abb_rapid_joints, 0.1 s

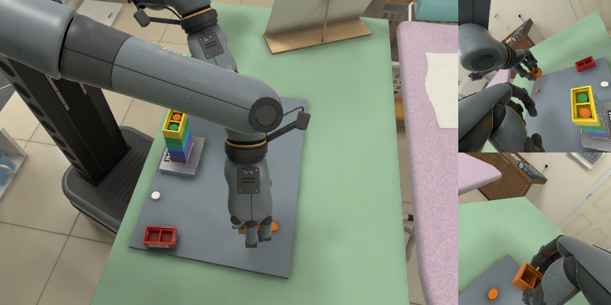R joints 92 31 -114 50 -98 68 -76, 705 -180 96, 2 0 -100, 51 -86 1, 27, tips 16 25 123, 26 69 124, 6 69 124, -13 41 58. L joints 40 30 -51 117 27 -83 38, 525 -27 160, 3 6 -100, -84 54 1, 15, tips 17 -25 108, 26 -68 109, 6 -43 74, -13 -40 66. Torso joints 728. Base. Camera 800 -403 674, -30 46 -83, 86 52 -2
T_ROB_R: MoveAbsJ [92.3,31.1,-113.6,50.0,-97.9,68.0,-76.1], vmax, fine, tool0;
T_ROB_R: g_MoveTo 27.5;
T_ROB_R: Set_thumb [16.0,25.2,123.3];
T_ROB_R: Set_index [25.6,69.5,124.2];
T_ROB_R: Set_middle [5.6,69.0,124.4];
T_ROB_R: Set_ring [-13.4,41.3,57.5];
T_ROB_L: MoveAbsJ [39.8,29.7,-51.5,116.6,26.6,-82.6,38.1], vmax, fine, tool0;
T_ROB_L: g_MoveTo 14.6;
T_ROB_L: Set_thumb [17.0,-24.7,108.0];
T_ROB_L: Set_index [25.9,-68.2,109.2];
T_ROB_L: Set_middle [5.6,-43.5,74.5];
T_ROB_L: Set_ring [-13.1,-40.4,66.2];
Set_torso [727.9];
Set_base [0.0,0.0,0.0];

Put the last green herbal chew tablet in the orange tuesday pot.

T_ROB_R: MoveAbsJ [94.8,30.7,-112.6,52.3,-93.6,79.7,-63.3], vmax, fine, tool0;
T_ROB_R: g_MoveTo 12.9;
T_ROB_R: Set_thumb [21.3,61.9,108.2];
T_ROB_R: Set_index [24.6,50.6,118.2];
T_ROB_R: Set_middle [5.6,50.0,116.4];
T_ROB_R: Set_ring [-13.4,42.3,56.5];
T_ROB_L: MoveAbsJ [38.0,33.0,-49.3,112.5,27.9,-76.5,33.7], vmax, fine, tool0;
T_ROB_L: g_MoveTo 14.8;
T_ROB_L: Set_thumb [16.9,-24.9,108.0];
T_ROB_L: Set_index [26.2,-67.6,109.1];
T_ROB_L: Set_middle [5.6,-43.6,74.1];
T_ROB_L: Set_ring [-13.2,-40.6,66.6];
